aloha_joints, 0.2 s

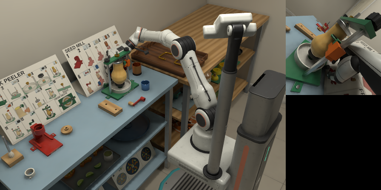R joints 18 34 73 31 94 -144, 731 1 61, 25 28 -93, 17 93 33, 22, tips 21 36 177, 22 96 178, 9 62 106, -15 57 94, -31 56 85. Torso joints 334. Base. Camera -390 1000 985, 53 -60 -59, -77 -64 -4
[0.320, 0.595, 1.269, 0.533, 1.643, -2.516, 0.16, 0.021, 0.036, 0.177, 0.022, 0.096, 0.178, 0.009, 0.062, 0.106, -0.015, 0.057, 0.094, -0.031, 0.056, 0.085, 0.334, 0.000, 0.000, 0.000]

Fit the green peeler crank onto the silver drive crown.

[0.315, 0.592, 1.291, 0.544, 1.625, -2.523, 0.17, 0.022, 0.036, 0.177, 0.021, 0.097, 0.178, 0.009, 0.062, 0.106, -0.015, 0.058, 0.094, -0.030, 0.056, 0.085, 0.334, 0.000, 0.000, 0.000]
